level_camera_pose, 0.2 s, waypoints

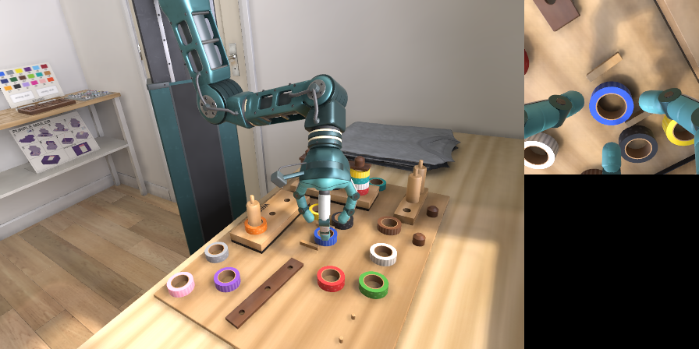R 89 386 532, 0 100 0, 20 0 98, 56, tips 0 -36 152, 32 18 152, -32 18 152. Base. Camera 436, -4 45 89, 100 10 0
R522596383500600500520500598056t500500500i500500500m500500500 B500500500

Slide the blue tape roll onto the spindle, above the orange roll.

R522602383500600500520500598051t500502500i496498499m503498499
